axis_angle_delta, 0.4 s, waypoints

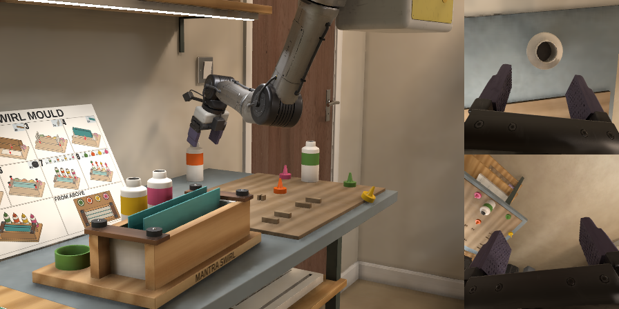R 250 -500 536, 0 0 -100, -49 -87 0, 94. L 572 48 133, 42 -7 -90, -17 -99 0, 74. Base. Camera -619 1446 388, 60 -78 -16, -79 -61 0

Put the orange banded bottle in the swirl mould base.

right position: 0.0 0.0 0.0
left position: 3.8 -0.6 -3.8; rotation: 0.24 0.74 0.63 0.2
base: 0.0 0.0 0.0
